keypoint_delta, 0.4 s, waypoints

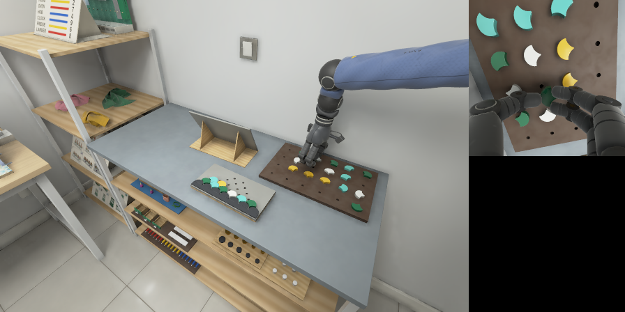R 311 584 695, -3 100 -2, -74 -4 -67, 14, tips 0 -20 158, 15 17 160, -15 17 160. Camera 629, 0 62 78, 100 0 0

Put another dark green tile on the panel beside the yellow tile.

R347491444488499488512500504t500503499i500497499m500497498
